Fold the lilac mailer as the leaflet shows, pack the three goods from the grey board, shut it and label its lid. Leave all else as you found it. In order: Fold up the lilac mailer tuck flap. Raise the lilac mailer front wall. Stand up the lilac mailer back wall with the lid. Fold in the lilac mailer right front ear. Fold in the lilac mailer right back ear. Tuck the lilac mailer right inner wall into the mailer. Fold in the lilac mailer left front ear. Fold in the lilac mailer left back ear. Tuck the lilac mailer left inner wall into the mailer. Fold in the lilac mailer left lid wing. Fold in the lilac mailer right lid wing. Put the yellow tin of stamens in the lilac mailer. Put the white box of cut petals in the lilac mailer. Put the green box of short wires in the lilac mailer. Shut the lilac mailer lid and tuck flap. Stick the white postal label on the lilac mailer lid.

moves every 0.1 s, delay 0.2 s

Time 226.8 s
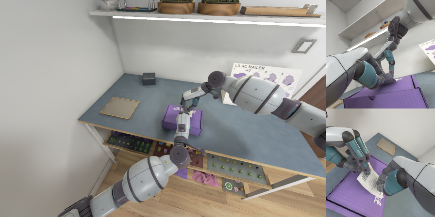C545 R539634380498600496404500528000t520552652i530566654m506564653e636576291 L533630362524550583512584446000t521449651i525436655m509444578e420651254 E500545

hold
R499512499
hold
Lt504483494i504524489
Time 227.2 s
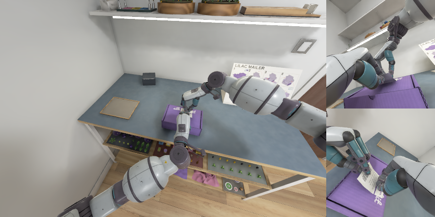C545 R539634380499600496404500528000t520554652i531563654m506562653e636576291 L533630362524550583512583446000t521449651i525436655m509444578e420651254 E500545

Lt501494498i501508497
Lt500501500i499500500
Li499499500
Lt500501500
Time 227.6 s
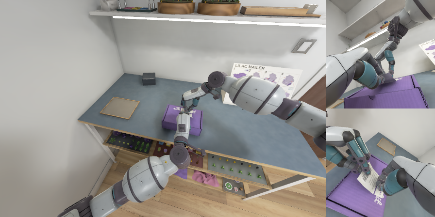C545 R539634380499600496404500528000t520554652i531563654m506562653e636576291 L533630362524550583512583446000t521449651i525434655m509444578e420651254 E500545

Lt501501500i500499500
Lt501503500i500497499
Lt501509500i498489499m500501504
Lt501515501i498488500m500502508
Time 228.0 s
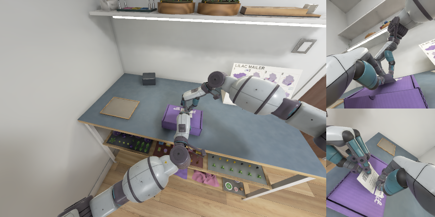C545 R539634380499600496404500528000t520554652i531563654m506562653e636576292 L533630362524550583512583446000t520452651i525433655m509444578e420651254 E500545

Lt502516502m500501509
Lt503514502m500500504
Lt503510501m500500503
L501501501m500500503
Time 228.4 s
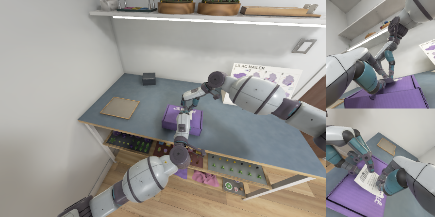C545 R539634380499600496404500528000t520554652i531562654m506562653e636576292 L533630362524550583512584446012t520466652i523422655m509446587e420651254 E500545

L500501499t503502501
L499501495t503500501m500500503
L498501490t503498501m500500503
L497500485t502497500
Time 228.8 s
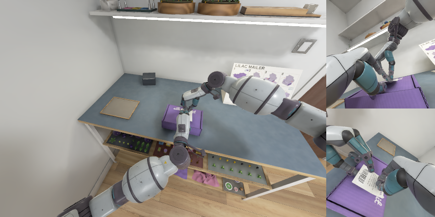C545 R539634380499600496404500528000t520554652i531563654m506562653e636576291 L532630361524550583512584446018t521472653i523421655m509446590e420651254 E500545

L495499479m500500502e491502487
L493499472t499497499e488502484
L490501463t498497499e484503476
L488503457499501501500t498497499e481502471
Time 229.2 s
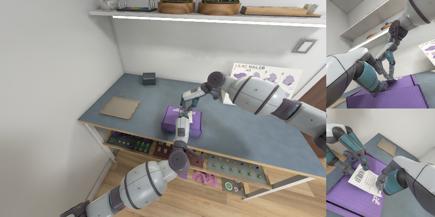C545 R538633379498600495404499528000t521555652i532563654m506562653e636576291 L530630353524550583512584447015t524469654i523421655m509446593e417652249 E500545

L490512463499503505500t498498499e476498477
L493522479499505509500e474494489
L497530491499507512500t499498500e475491499
L499532498498508513500e478491505
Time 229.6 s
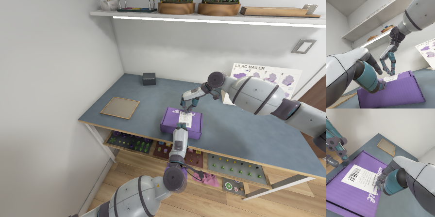C545 R538634380498600496404499528000t520555652i532563654m506562653e636577292 L526635339524552582504584446011t522465653i523421655m509446593e408652240 E500545

L500526500498507511500t500498500e483492507
L500518501499505508500t500499500e488494506
L500510502499503504500
hold
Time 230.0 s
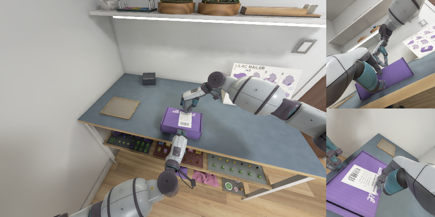C545 R538634380498600496404499528000t520555652i532563654m506562653e636577291 L526645337523556579486583445010t522464653i523421655m509446593e400648242 E500545

hold
hold
hold
hold
L501502503
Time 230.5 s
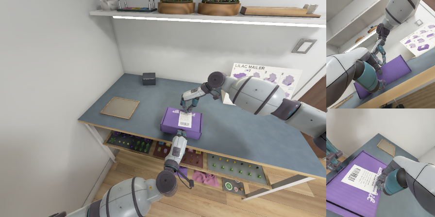C545 R538634380498600496404499528000t520555652i532563654m506562653e636577291 L526646337523557579484582445009t522464653i523421655m509446593e399648242 E500545

L501503503
hold
hold
hold
R502511501 L501501502
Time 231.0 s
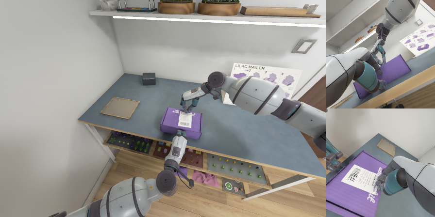C545 R538634380498600496404499528000t520555652i532563654m506562653e636577291 L526647337523557579484582445009t522464653i523421655m509446593e400648242 E500545

R502510501 L501501503
R502508501 L501501503500499501500
R502507500
R501507495
R499507489t505526488 Li500499500
R496507481
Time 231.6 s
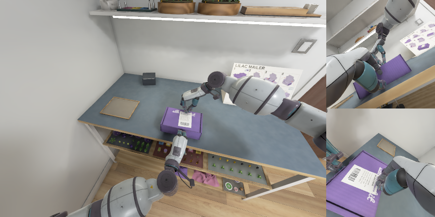C545 R538633379498600495404499528000t520555652i532563654m506562653e636577291 L526647338522557579484582445009t522464653i523421655m509446593e400648242 E500545

R494507474e509498490
R492507469 L500502503i499493502
R490507466t508526488 Li498487504
R488508464 Li497479506
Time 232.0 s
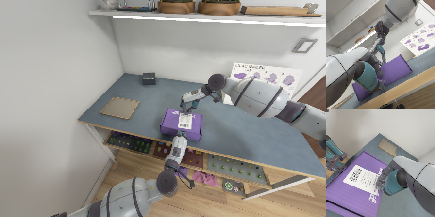C545 R537634373499600498404500528000t516556651i531560653m506564653e640575287 L526646336523557579484582445003t522464653i525433651m509446593e399648241 E500545

R492507471498499500500 Li497483504
R493507474 Li498486503
R494506474 Li498486502
R495506478e506499493 Li498486502
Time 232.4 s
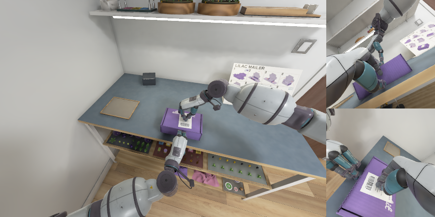C545 R533634360499600497404500527000t517557651i531557652m506564653e643576283 L526647337522557579484582445008t522463653i524424654m509446593e400648242 E500545

R496504484e505498495 Li498487502
R499495492e503496498
R502485497498501500500t507524489i498489494m501491496 L500500501
R512477499499506500500t506515493i499495497m500495497 L498501492i500503499
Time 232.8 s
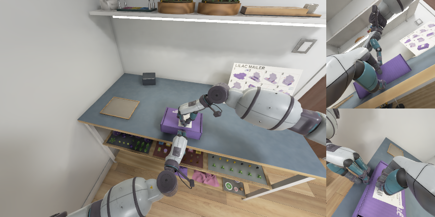C545 R531634352499600496404500527000t517557651i531557652m506565654e646575280 L526647337522557579484582445013t522463653i522414656m509446593e400648242 E500545

R523476496500511500500t504502499i501503501m500500499 L494500483t500501500
R530481494501514500500t503488501i502513503m499507501 L487494478i501507498e484496487
R532487493501515500500t502489502i502511504m499504502 L480488480t500502500e477492489
R532492494500515500500t502486502i502513503m499507502 L475485490t500503500i500502499e475489493
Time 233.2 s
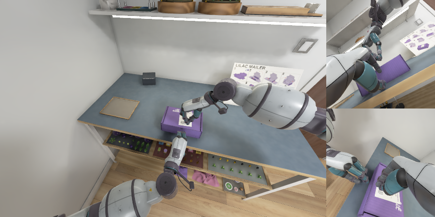C545 R537625351499600496407500538000t517557650i531560652m505566654e652569272 L524647333522558579484582445013t522464653i522414656m509446593e397647238 E500545

R532492495500515499500t501493501i500506501m500503500 L474483499t500503500e476488498
R532492495501516499500t501493501i499506500m501505500 L475481502t500504500i500498500e477487501
R532491494501516499500t501498501i498502500m501502500 L476482502e478486501
R532491493500515500500t501496501i498504500m501504500 L481485502t500503500i500497500
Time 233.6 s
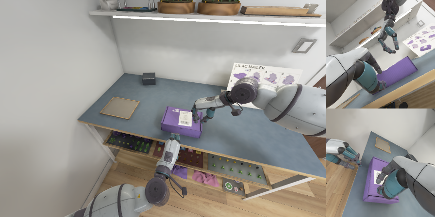C545 R550621348498600497417500556008t519544652i533572655m504573656e658564263 L515640329522557579484582445014t521466653i523417655m509446593e388643236 E500545

R532491493500515500500t501499500i499501499m500501499 L486489501
R533492494501516499500t501496500i499504499m500504499 L493495500
R533492495501516499500t501499500i499500500m500501500
R532492494501515499500t501497500i499503500m501503500
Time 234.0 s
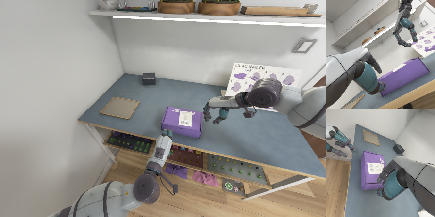C545 R566616345498600499435500576016t520540653i531576655m505576655e666555246 L506633330522558579484582445019t521470653i523414655m509446593e379638237 E500545

R531491494501515499500
R525493495500512499500t500495500i500505499m500505499
R517496497500508499500t500492500i500508500m500507500
R509498499500504500500
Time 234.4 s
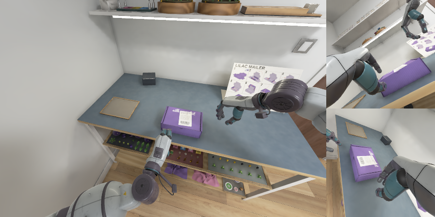C545 R578613343499600500452499588021t521537653i530578655m506579655e669550236 L506633330522557579484582445020t521470653i523414655m509446593e379638236 E500545

Rm500504500
hold
hold
hold
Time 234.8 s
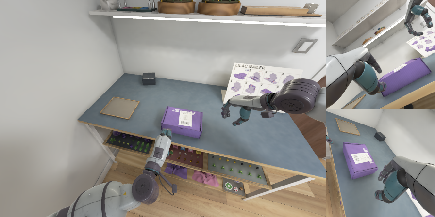C545 R583612342499600500458500591036t521530653i530586655m506586654e670548232 L506633330522557579484582445020t521470653i523414655m509446593e380638236 E500545

hold
L500500499
L499499499
L499499499
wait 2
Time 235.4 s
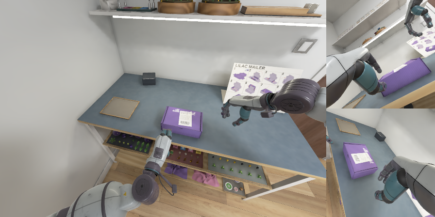C545 R583612342499600500458500591036t521530653i530586655m506586654e670548232 L505633330522557579484582445020t521470653i523414655m509446593e379638236 E500545

hold
hold
hold
hold
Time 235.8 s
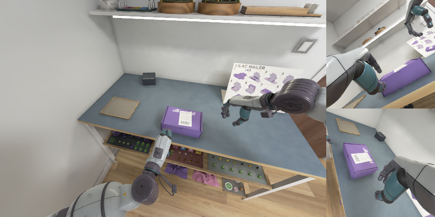C545 R583612342499600500458500591036t521530653i530586655m506586654e670548232 L505633329522557579484582445020t521470653i523414655m509446593e379638236 E500545

hold
hold
hold
hold
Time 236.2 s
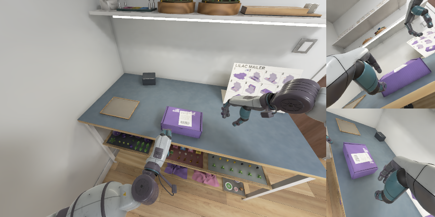C545 R583612342499600500458500591036t521530653i530586655m506586654e670548232 L505633329522557579484582445020t521470653i523414655m509446593e379638236 E500545

done
